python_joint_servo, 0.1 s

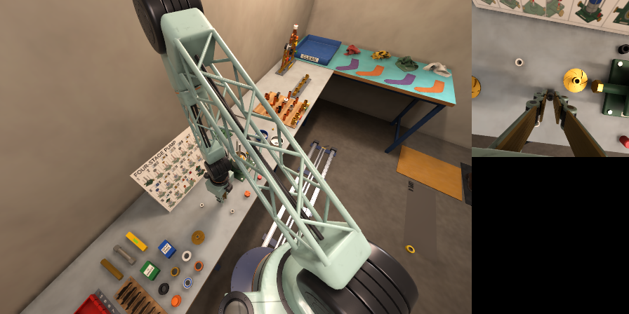R joints -34 62 138 0 -20 -21, 428 267 835, 0 0 -100, 82 -58 0, 18. Torso joints 342. Base. Head -2 55. Camera 53 208 1761, 58 -2 -82, -4 -100 0
arm.servo_j([-0.591, 1.090, 2.401, 0.002, -0.351, -0.364])
arm.gripper.move(0.018)
torso.move(0.342)
base.move(0.000, 0.000, 0.000)
head.move(-0.038, 0.955)

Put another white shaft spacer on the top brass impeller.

arm.servo_j([-0.577, 1.024, 2.419, 0.001, -0.301, -0.377])
arm.gripper.move(0.013)
